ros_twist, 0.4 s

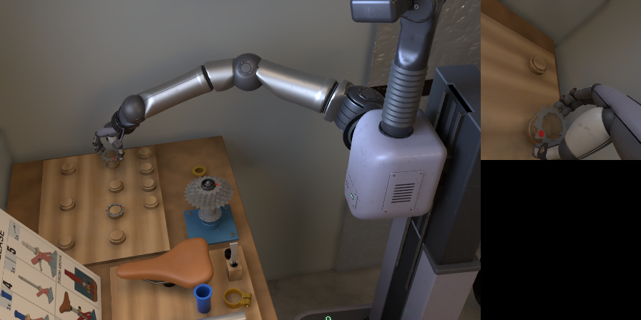R 686 -343 55, 2 -2 -100, 83 -56 3, 51, tips 13 6 104, 20 70 105, 5 69 105, -8 35 52. Base. Camera 466 861 1044, -8 -75 -65, -99 12 -1

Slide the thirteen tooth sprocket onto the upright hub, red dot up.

twist: {linear: {x: -0.015, y: 0.014, z: 0.014}, angular: {x: 0.00, y: 0.00, z: 0.07}}
gripper: {position: 0.037}
thumb: {thumb_x: 0.000, thumb_y: 0.000, thumb_z: 0.000}
index: {index_x: 0.000, index_y: 0.000, index_z: 0.000}
middle: {middle_x: 0.000, middle_y: 0.000, middle_z: 0.000}
ring: {ring_x: 0.000, ring_y: 0.000, ring_z: 0.000}
cmd_vel: {linear: {x: 0.000, y: 0.000}, angular: {z: 0.000}}
